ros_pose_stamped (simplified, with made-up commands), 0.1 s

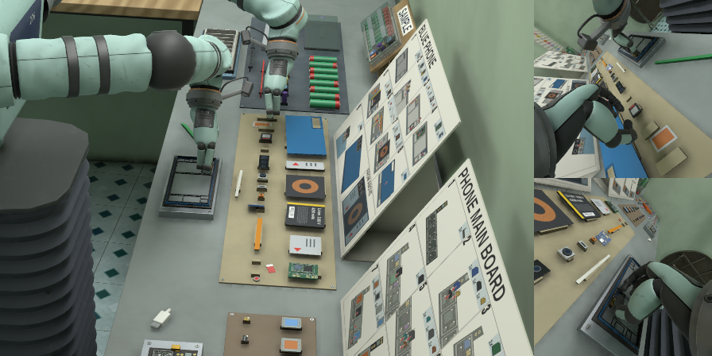R 412 43 20, 1 0 -100, -1 -100 0, 4, tips 15 28 90, 15 51 92, 5 37 59. L 521 224 47, 0 0 -100, 2 100 0, 10, tips 15 -23 91, 15 -55 91, 5 -36 62. Base. Camera 530 -1356 853, -1 86 -52, 100 4 5
right_pose: {position: {x: 0.4121, y: 0.0427, z: 0.0203}, orientation: {x: 1.000, y: -0.004, z: 0.004, w: 0.002}}
right_gripper: {position: 0.0036}
right_thumb: {thumb_x: 0.0147, thumb_y: 0.0280, thumb_z: 0.0899}
right_index: {index_x: 0.0154, index_y: 0.0514, index_z: 0.0922}
right_middle: {middle_x: 0.0052, middle_y: 0.0369, middle_z: 0.0586}
left_pose: {position: {x: 0.5212, y: 0.2245, z: 0.0474}, orientation: {x: 0.008, y: 1.000, z: -0.001, w: 0.000}}
left_gripper: {position: 0.0100}
left_thumb: {thumb_x: 0.0147, thumb_y: -0.0232, thumb_z: 0.0906}
left_index: {index_x: 0.0148, index_y: -0.0554, index_z: 0.0913}
left_middle: {middle_x: 0.0053, middle_y: -0.0363, middle_z: 0.0622}
base: {forward: 0.0000, left: 0.0000, turn_left: 0.000}

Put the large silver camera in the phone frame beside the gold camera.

right_pose: {position: {x: 0.4123, y: 0.0426, z: 0.0226}, orientation: {x: 1.000, y: -0.004, z: 0.004, w: 0.002}}
right_gripper: {position: 0.0039}
right_thumb: {thumb_x: 0.0151, thumb_y: 0.0288, thumb_z: 0.0899}
right_index: {index_x: 0.0154, index_y: 0.0515, index_z: 0.0921}
right_middle: {middle_x: 0.0052, middle_y: 0.0371, middle_z: 0.0588}
left_gripper: {position: 0.0101}
left_thumb: {thumb_x: 0.0147, thumb_y: -0.0230, thumb_z: 0.0906}
left_middle: {middle_x: 0.0053, middle_y: -0.0369, middle_z: 0.0618}
